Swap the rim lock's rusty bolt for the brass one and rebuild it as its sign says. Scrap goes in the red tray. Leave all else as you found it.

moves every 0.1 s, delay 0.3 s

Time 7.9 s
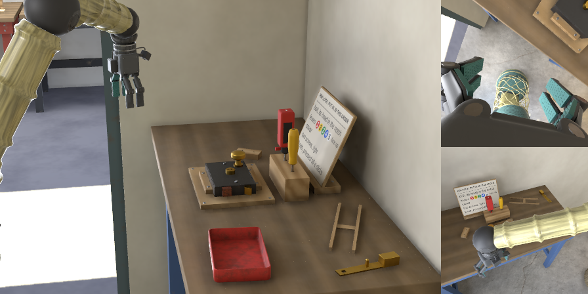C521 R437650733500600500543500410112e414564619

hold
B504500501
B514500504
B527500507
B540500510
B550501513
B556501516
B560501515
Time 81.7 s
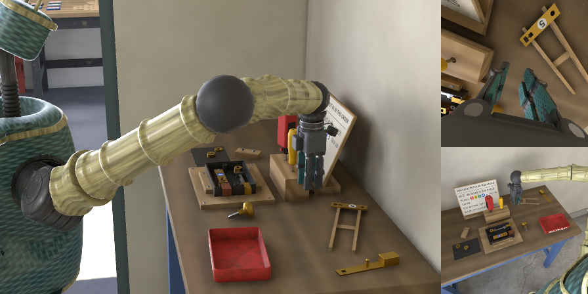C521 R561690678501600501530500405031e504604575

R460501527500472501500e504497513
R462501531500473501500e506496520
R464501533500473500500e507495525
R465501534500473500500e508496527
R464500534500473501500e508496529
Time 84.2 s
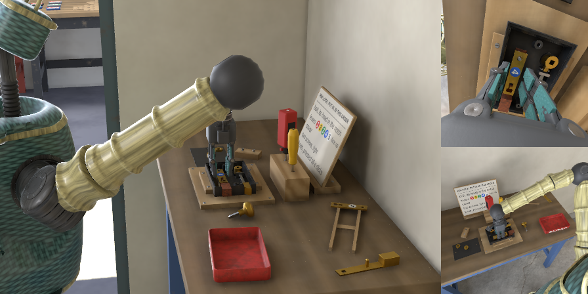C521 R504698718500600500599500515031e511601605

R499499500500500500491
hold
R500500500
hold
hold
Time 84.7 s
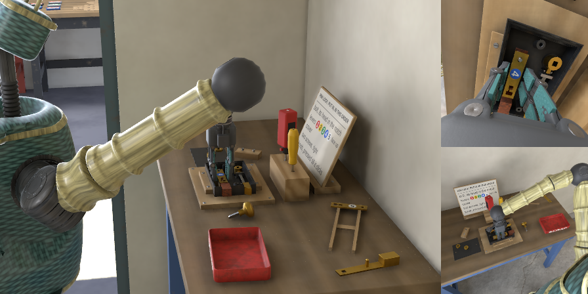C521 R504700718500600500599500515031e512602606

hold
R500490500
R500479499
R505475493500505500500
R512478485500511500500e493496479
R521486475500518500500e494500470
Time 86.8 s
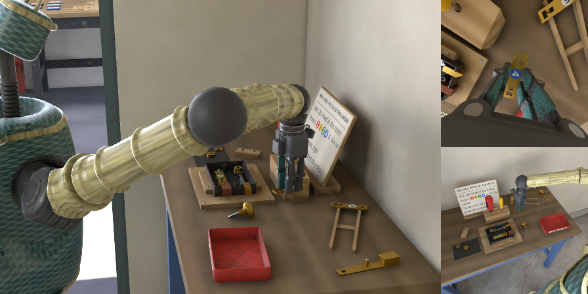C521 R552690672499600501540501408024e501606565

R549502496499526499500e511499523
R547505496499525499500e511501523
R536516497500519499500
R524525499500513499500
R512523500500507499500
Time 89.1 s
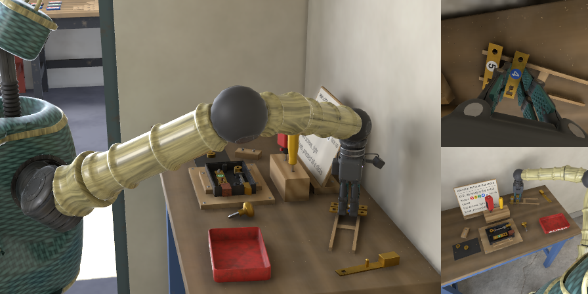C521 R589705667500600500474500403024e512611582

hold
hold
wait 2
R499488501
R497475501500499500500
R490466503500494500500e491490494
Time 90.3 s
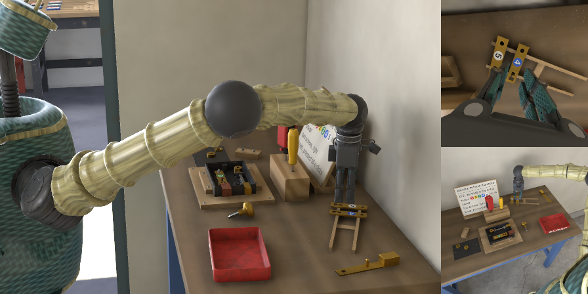C521 R584694668500600500483500402031e508607579

R453500514500473500500e495501489
R453501515500473501500
R455501517500473501500
R456500520500472501500e501499502
R458500523500472501500e503499508
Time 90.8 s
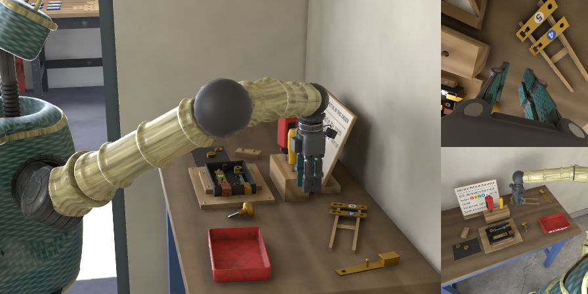C521 R560690675501600500531500405031e503605572

R461500527500473501500e505497514
R463500531500473500500e506496520
R464500533500473500500e507496524
R465501533500473501500e507496526
R465501533500473501500e507496528
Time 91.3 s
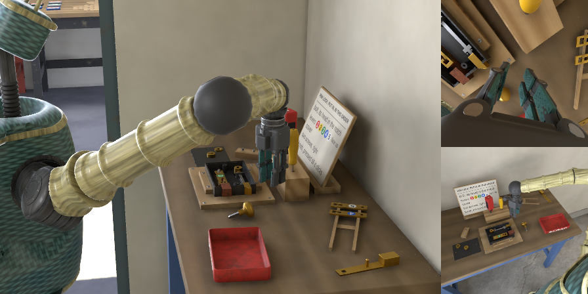C521 R537690687500600500575500433031e504603575

R465501534500473501500e507497530
R465500534500474500500e507497531
R467500532501475500500
R471501528501477501500
R480504520500484501500
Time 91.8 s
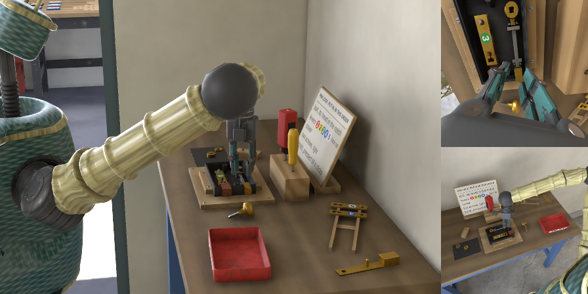C521 R517690705500600499598499479031e507600590

R489506511500491500500
R495505504
hold
hold
hold
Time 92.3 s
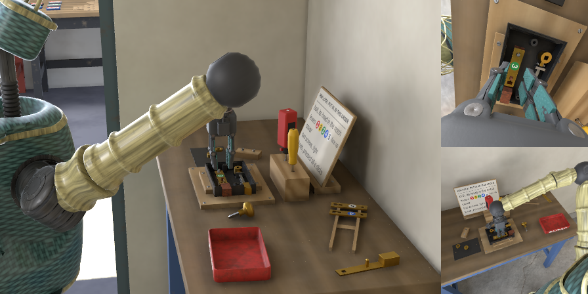C521 R504692718501600499599499515031e509599604

hold
hold
R501500500
hold
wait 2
R499508500e505506500
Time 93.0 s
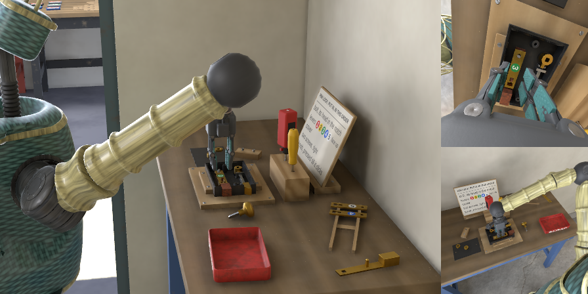C521 R504692718501600500599499515031e510599604

R500516500500500501500
R500518500
R500515500
R499510500
R499507500
hold
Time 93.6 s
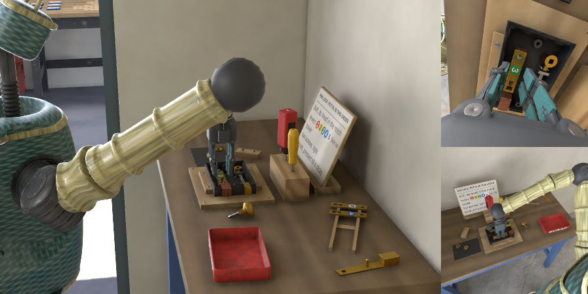C521 R505698718499600500599501515031e512602605

R500501500
R500500500500501500492
hold
hold
hold
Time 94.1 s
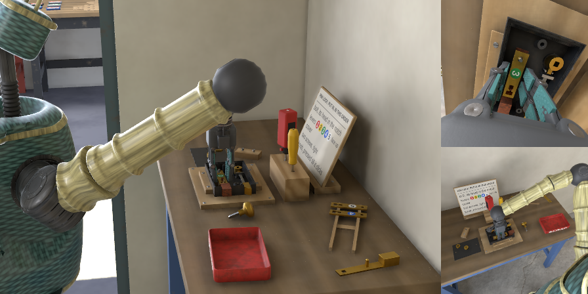C521 R504701718500600500599500515031e512603606

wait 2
R500489500
R501478499e495495493
R504473496500503499500e494494487
R508475490500508500500
R518484479500516500500
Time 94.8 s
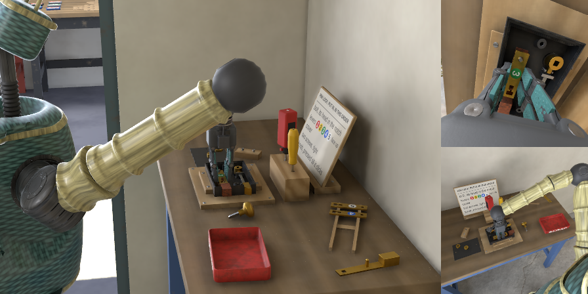C521 R504700718499600500599501515024e512602605

R527493469500522500500
R531498464500525500500e494505463
R532500463500527500500e494508463
R532500463500527500500e492506466
R531499464499526500500e492505468
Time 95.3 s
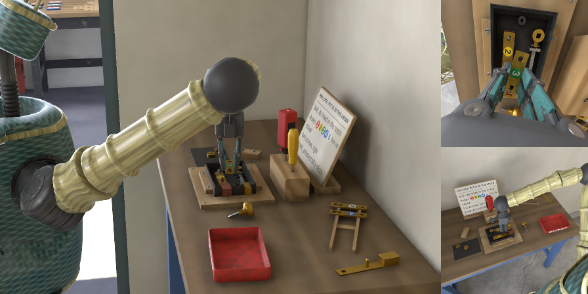C521 R512690709500600500600500492024e508600593

R531499464499526499500e492506470
R532500464499527499500e491507472
R534499466500527500500e492507475
R535499468500527500500e493505480
R537500472499526500500e495504486
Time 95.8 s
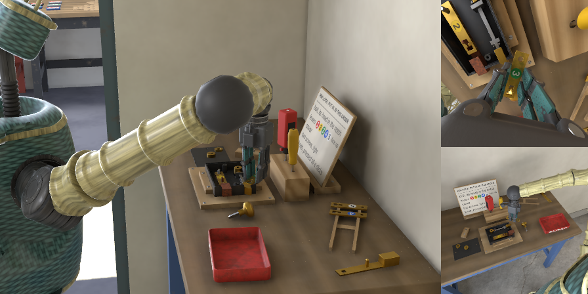C521 R529690688500600501583501445024e504604574

R540499475499526499500e497503492
R543499478499527499500e499501497
R545499481499527499500e502500503
R546499483499526500500
R546500483500526500500
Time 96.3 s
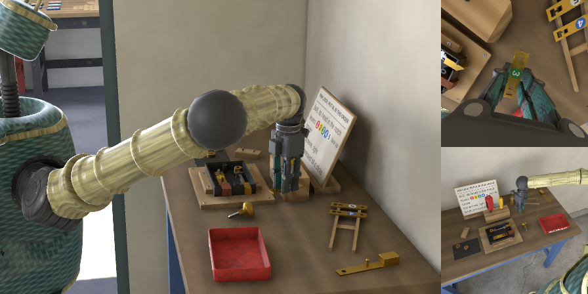C521 R549690671499600501546501411024e500608563

R546501483500527499500e506501509
R544504483499526499500e508502511
R535515488499520499500
R524525493500513499500
R512524497500507499500
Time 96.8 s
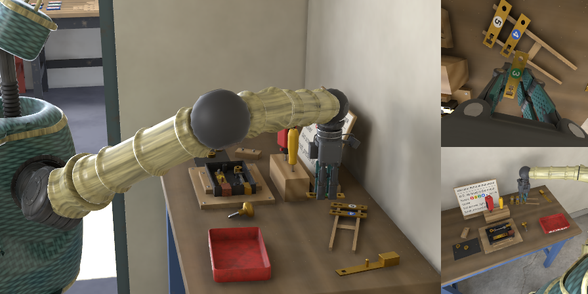C521 R574690660499600501496501400024e503608566

R504517499
R499508501
hold
hold
hold
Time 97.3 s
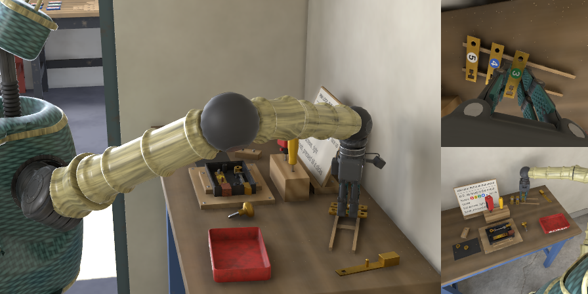C521 R586701655499600500474500403024e507611570

R499505500
R499509500e502506498
R499511500e503507498
R499510500
R499507500
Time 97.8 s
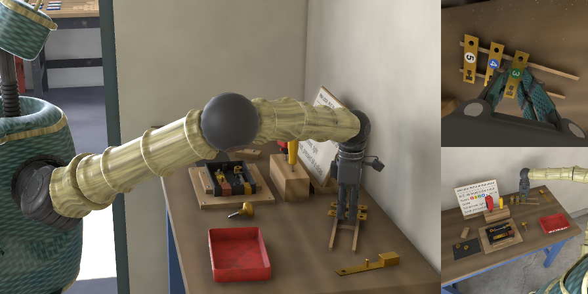C521 R585703656500600500474500403024e507611571

R499505501
hold
R499503500500500500507
hold
hold
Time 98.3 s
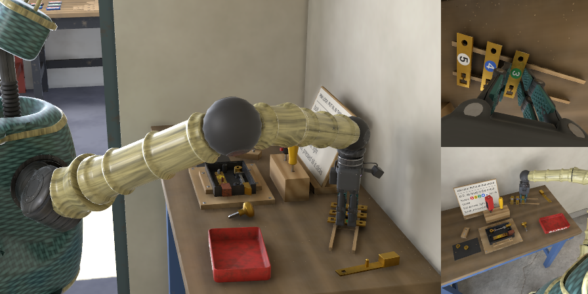C521 R585707655500600500474500403024e508613570

hold
hold
hold
R499491501
R498480501500499499500
R494470504500496499500e493491497
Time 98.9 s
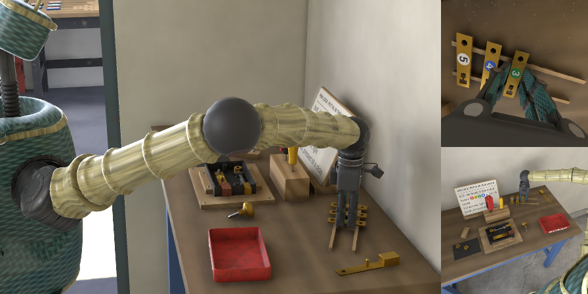C521 R585707655500600500474500403031e508613570

R487467507499493500500e493491497
R477472513499486500500e492491496
R467480519500480500500e492492496
R462489521500477500500e495495497
R461496523500475500500e498498498
